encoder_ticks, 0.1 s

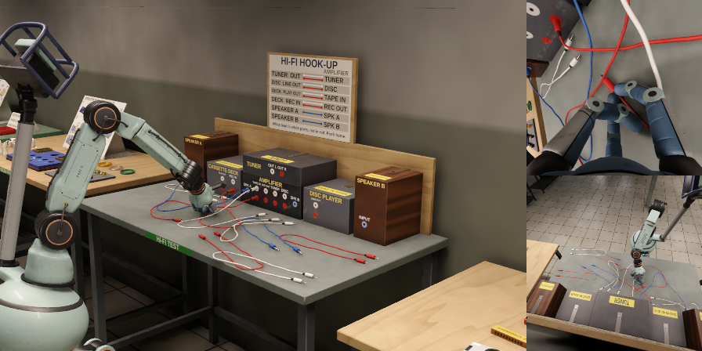R joints 18 8 113 75 36 74, 565 -34 13, 62 35 -70, -61 -36 -71, 15, tips 0 28 102, 10 3 143, -8 3 144. Torso joints 44. Base. Camera -935 -1950 745, 66 71 -24, 73 -68 0
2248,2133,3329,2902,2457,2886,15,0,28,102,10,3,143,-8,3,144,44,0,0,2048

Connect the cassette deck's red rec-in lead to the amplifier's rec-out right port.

2249,2134,3328,2902,2457,2885,0,0,28,101,5,5,142,-1,4,141,44,0,0,2048
